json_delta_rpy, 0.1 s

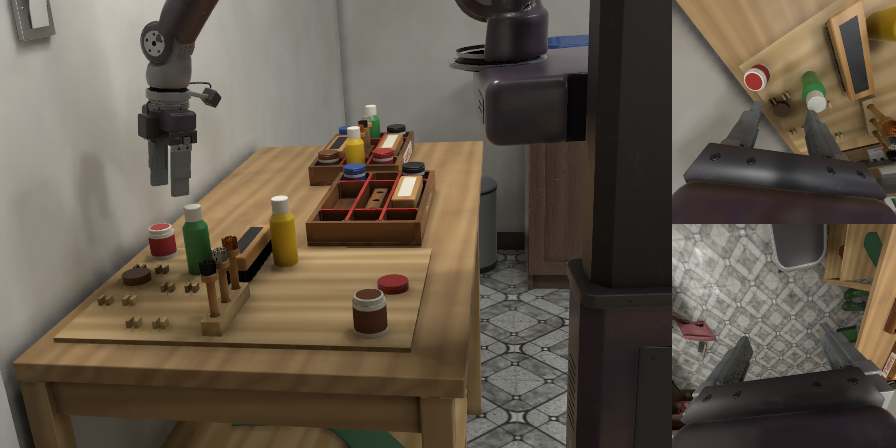R 311 -158 354, 0 0 -100, 0 100 0, 94. L 165 703 154, -3 13 -99, -71 -70 -7, 60. Base. Camera -994 297 480, 94 11 -33, 9 -99 -8

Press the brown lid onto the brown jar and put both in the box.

{"left": {"position": {"x": -10.6, "y": 11.4, "z": -14.5}, "rotation": {"roll": 0.4, "pitch": 1.0, "yaw": 3.6}}}
